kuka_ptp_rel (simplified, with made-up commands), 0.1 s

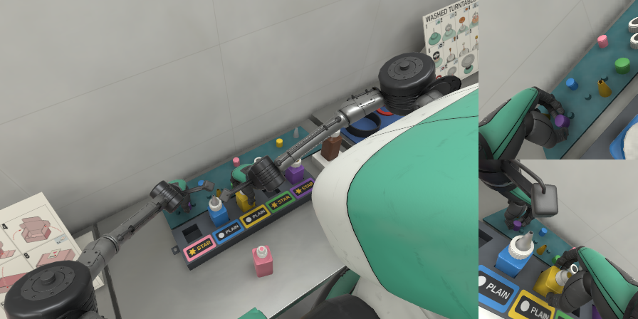R joints 96 23 -116 106 44 -67 100, 481 -5 86, 0 0 -100, 100 0 0, 43, tips 15 18 124, 24 76 125, 6 76 126, -10 43 56, -22 42 51. L joints 89 39 -115 85 53 -34 57, 588 151 31, 0 0 -100, -97 26 0, 23, tips 15 -27 125, 23 -66 126, 7 -65 126, -10 -40 66, -21 -40 59. Torso joints 285. Base. Camera 45 194 776, 61 -27 -74, -50 -86 -10

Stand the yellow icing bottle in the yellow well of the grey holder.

R: PTP_REL {A1 0.09, A2 0.02, A3 0.08, A4 0.07, A5 0.12, A6 -0.08, A7 -0.06}
R: GRIP(44.8)
R: SET_thumb({thumb_x 1.0, thumb_y 0.2, thumb_z -0.1})
R: SET_index({index_x -0.9, index_y -2.4, index_z 0.0})
R: SET_middle({middle_x 0.0, middle_y -1.6, middle_z 0.0})
L: GRIP(14.4)
L: SET_thumb({thumb_x 0.0, thumb_y -1.0, thumb_z 0.0})
L: SET_index({index_x 0.0, index_y 1.0, index_z 0.0})
L: SET_middle({middle_x 0.0, middle_y 2.3, middle_z 0.1})
